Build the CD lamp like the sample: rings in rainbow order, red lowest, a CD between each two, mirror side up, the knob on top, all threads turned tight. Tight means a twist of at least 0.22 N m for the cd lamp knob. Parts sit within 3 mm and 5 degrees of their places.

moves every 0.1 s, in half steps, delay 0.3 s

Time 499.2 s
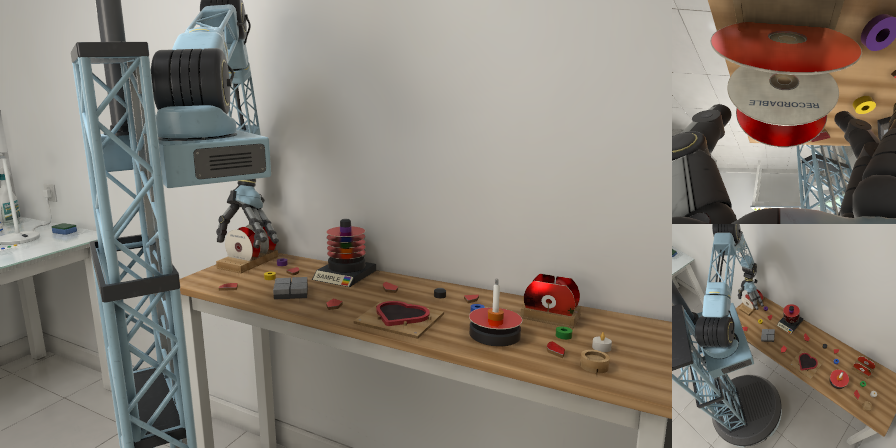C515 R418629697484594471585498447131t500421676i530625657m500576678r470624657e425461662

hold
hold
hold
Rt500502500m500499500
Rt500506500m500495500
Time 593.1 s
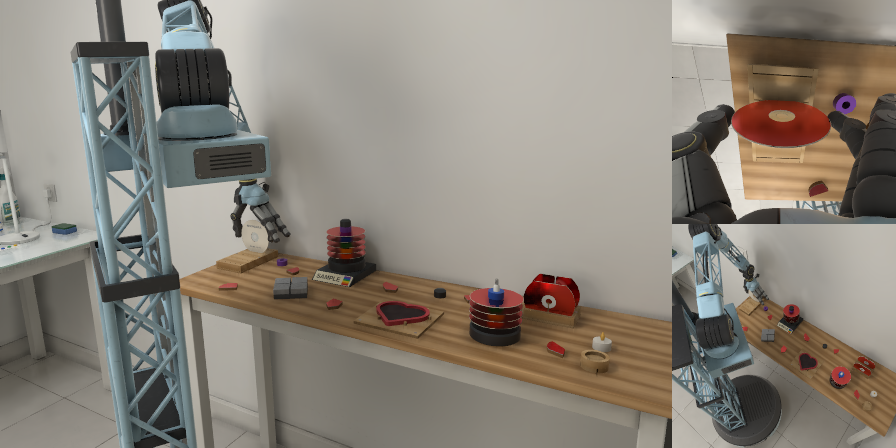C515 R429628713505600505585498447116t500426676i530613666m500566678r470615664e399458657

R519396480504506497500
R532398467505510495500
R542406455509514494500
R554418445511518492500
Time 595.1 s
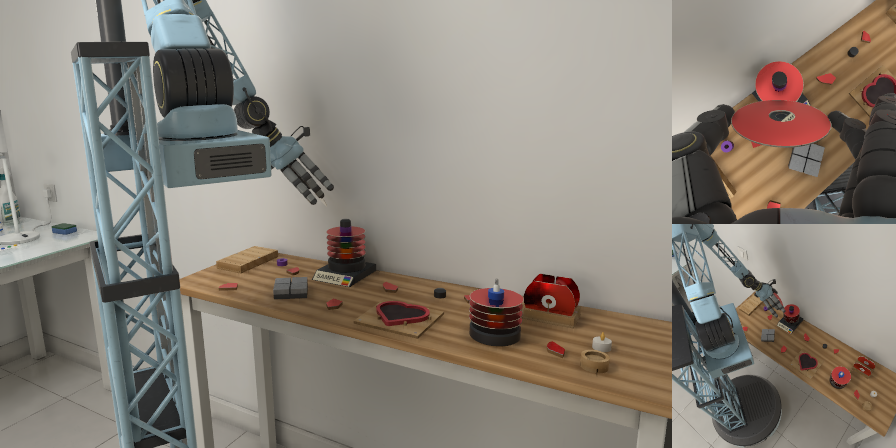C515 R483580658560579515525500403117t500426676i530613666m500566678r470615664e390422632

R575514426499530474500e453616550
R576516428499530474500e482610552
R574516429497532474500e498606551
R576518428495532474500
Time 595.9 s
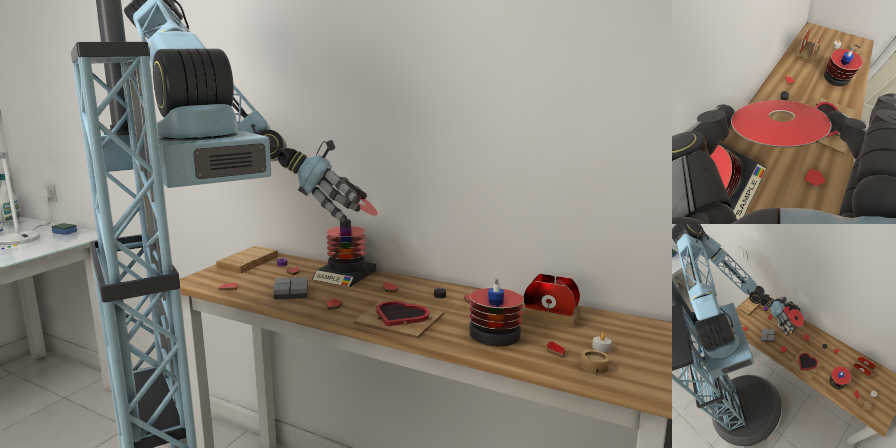C515 R514583627584552483480499402117t500426676i530613666m500566678r470615664e382460652

R576516428490532478500e610562540
R576518430488530478500
R576518430488530478500
R576516428488530480500
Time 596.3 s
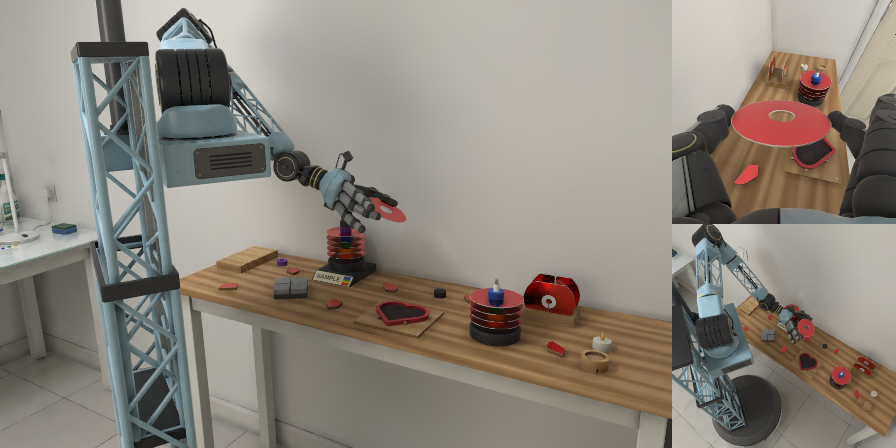C515 R530586612585535461459500409116t500426676i530613666m500566678r470615664e401473662

R580516427486530480500
R581518425484530481500e629578501
R581520425484528483500e621578495
R583518423485526487500
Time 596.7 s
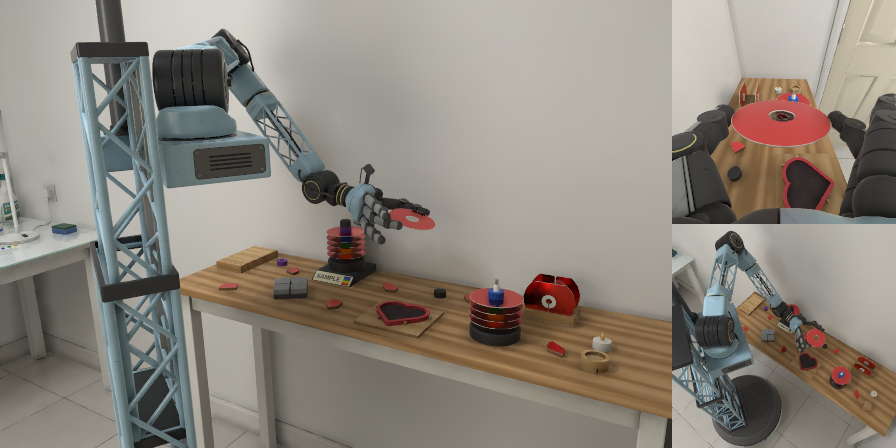C515 R543589598580520443442500419116t500426676i530613666m500566678r470615664e425487668

R582516421487522488500e614572478
R584522418488516490500e604578471
R583520423491512494500e595570467
R577522426495508495500e587560465
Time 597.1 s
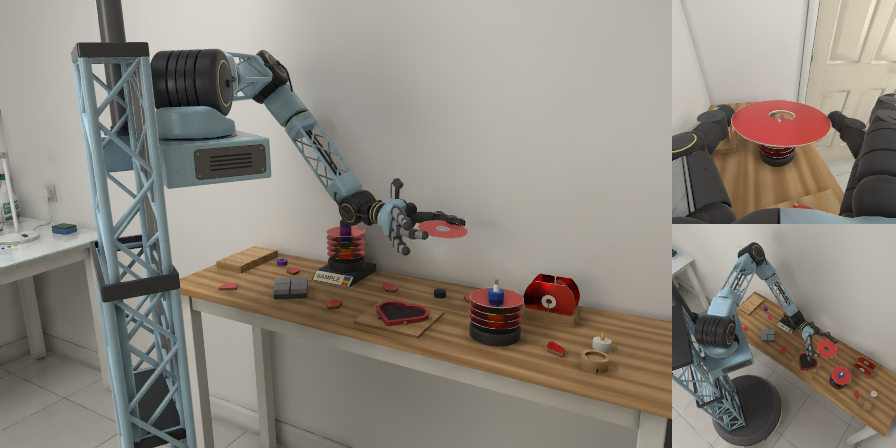C515 R562593581565502424424500435116t500426676i530613666m500566678r470615664e452502667

R570522431497504496500e569550468
R551522449e548542474
R533518469500500500500e529532482
R513510485
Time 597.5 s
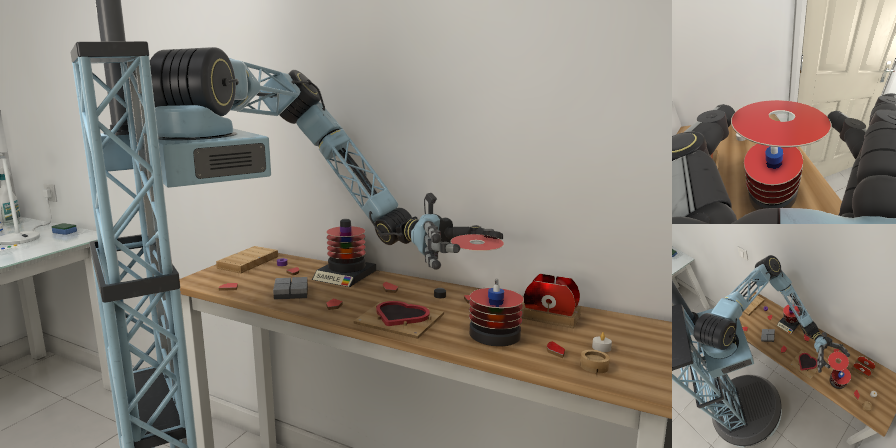C515 R579597564556492418417500444116t500426676i530613666m500566678r470615664e473516660

hold
hold
hold
hold
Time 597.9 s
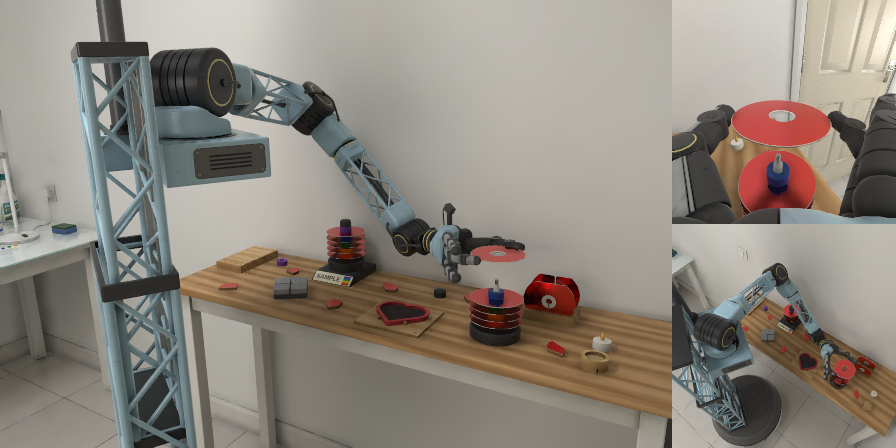C515 R586601556555491417417500445116t500426676i530613666m500566678r470615664e481523656

hold
R500518502
R502538502
R502556502
R502560502
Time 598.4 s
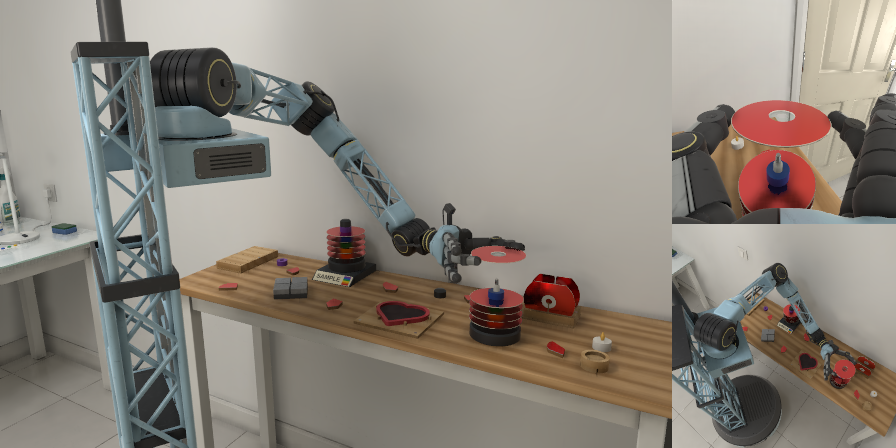C515 R586601556555492417417500444116t500426676i530613666m500566678r470615664e480523656

R500550502
R498536500e500530492
R500526500
R500526498
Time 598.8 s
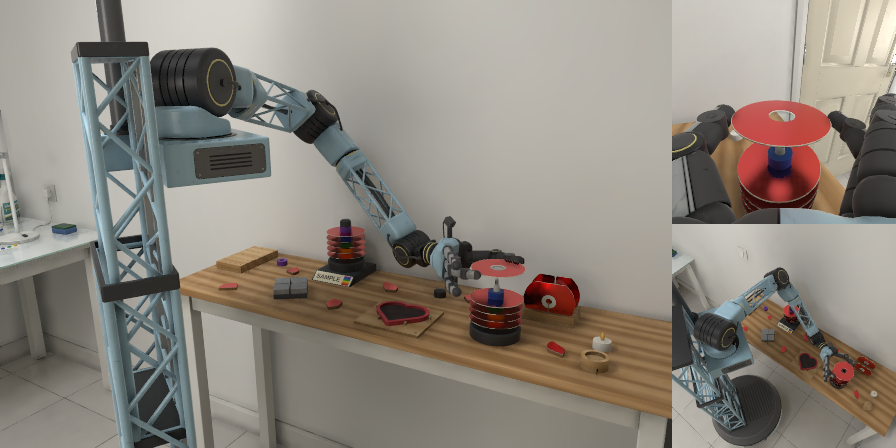C515 R587611556555491417417501445116t500426676i530613666m500566678r470615664e483529653

R500526500
R500526498
R500522500
R500520500500500502500
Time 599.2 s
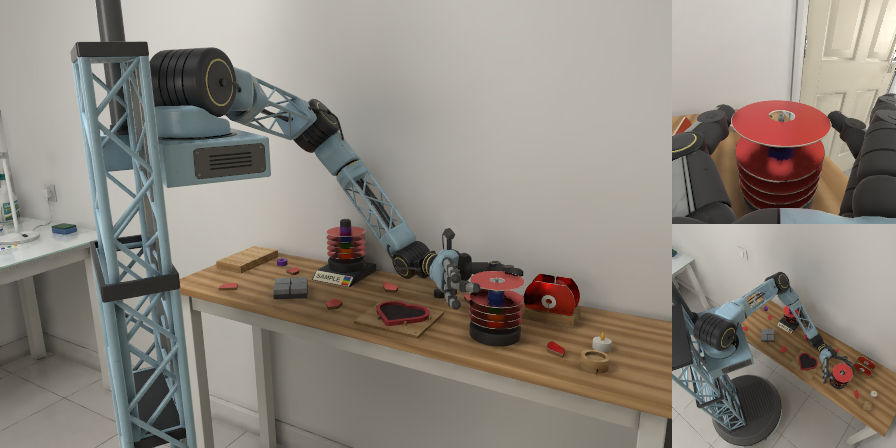C515 R587618557555491417417501445116t500426676i530613666m500566678r470615664e484535651

R500512500t500504500m500496500r500501500
hold
Rt500504500i500507495m500502500r500509493
Rt500502500m500504500r500509493
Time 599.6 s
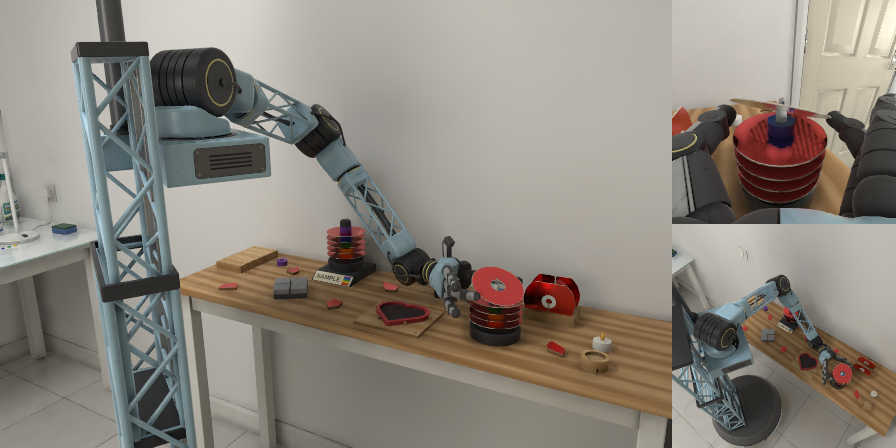C515 R587622556555492417417500445113t500428676i530613666m500564678r470615664e485538650

hold
Rt500499500i500505496
Rt500496500i500505496m500505500
Rt500493500i500505496m500508500
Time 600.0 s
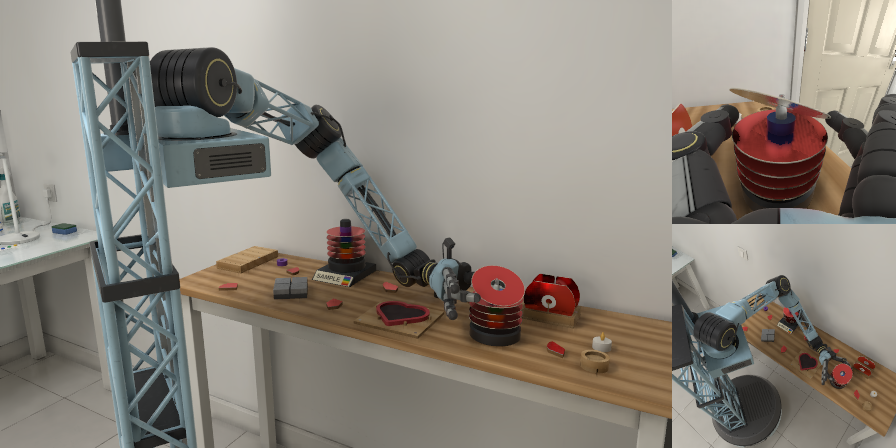C515 R587623556555492417417500445110t500431676i530616664m500565678r470622659e485538650

Rt500491500i500505496m500510500
hold
Rm500503500
Ri500502498
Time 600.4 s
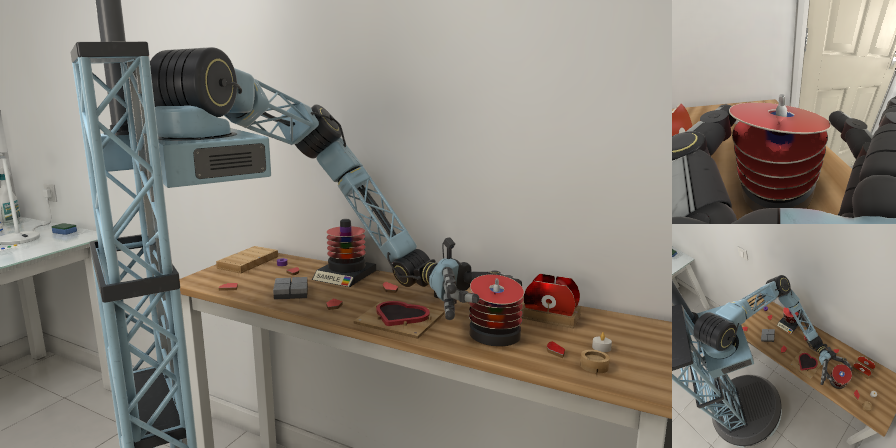C515 R587623557555492417417500445118t500428676i530621660m500570678r470625657e485538650

hold
hold
hold
Rt500502500i500502498m500499500
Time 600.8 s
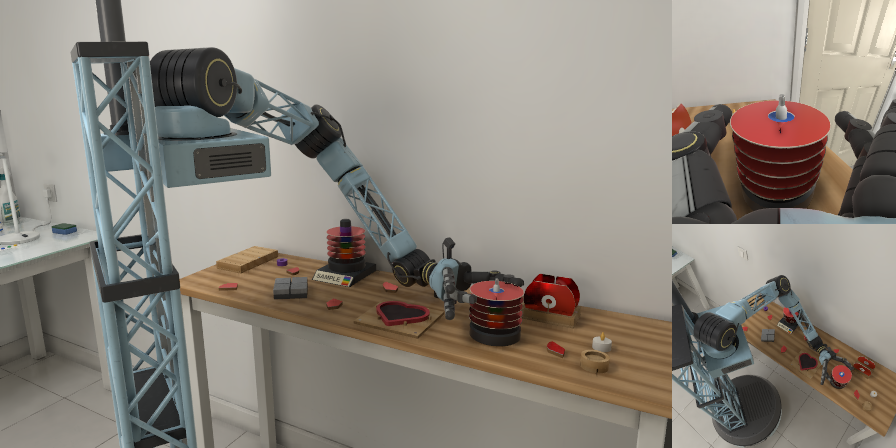C515 R587623557555492417417500445131t500422676i530623659m500576678r470625657e485538650

Rt500503500m500497500
R500498500t500506501i500499500m500492502r500497502
R500482500t500499500i500503497m500499500r500499500
R498460502t500502501i500503497m500496501r500499500
R492434514502498500500t500499499i500503497m500503499r500502498
R483420530502494502500i500505496m500501499r500502499e457430539
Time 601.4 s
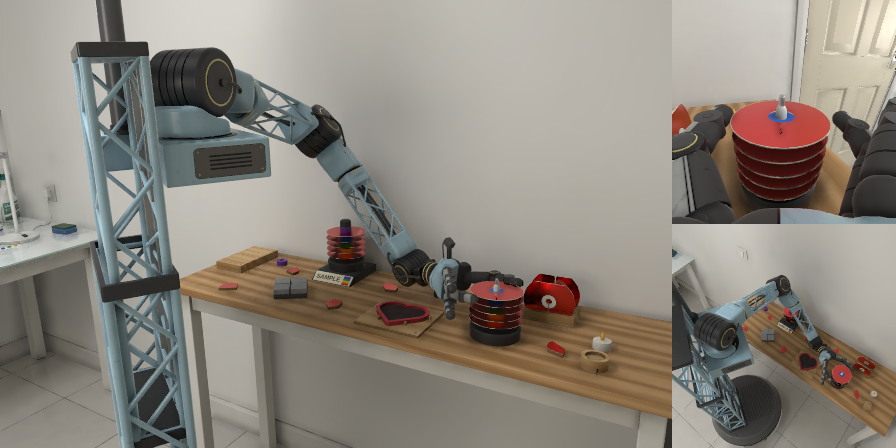C515 R587623557555492417417500445123t500425676i530620661m500572679r470623659e485538650

R472418552505490503500t500503499m500498499e437426545
R459430573505486503500t500507500m500493500e419426546
R454446586507480507500t500510500m500491500e401430546
R451458591510474508500t500511500m500489500
